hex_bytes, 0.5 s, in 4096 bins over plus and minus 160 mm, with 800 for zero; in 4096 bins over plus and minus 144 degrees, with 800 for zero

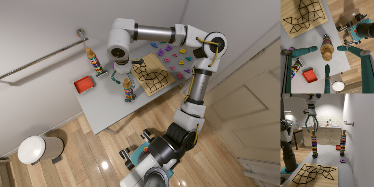R -77 663 327, 0 100 0, -36 0 -93, 69, tips 0 -41 199, 36 20 199, -36 21 199. Camera 1719, 0 93 36, 100 0 0

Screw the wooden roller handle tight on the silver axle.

8068084AF80080080099D800800800800800800800800800
